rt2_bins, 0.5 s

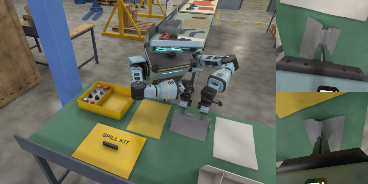R 450 -35 131, -1 1 -100, -74 67 1, 5. L 537 64 131, 0 0 -100, 74 -67 0, 7. Base. Camera 1257 -598 996, -77 23 -59, 29 96 -1

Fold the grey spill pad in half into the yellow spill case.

0 117 136 184 129 128 126 246 117 135 184 128 128 126 244 128 128 128
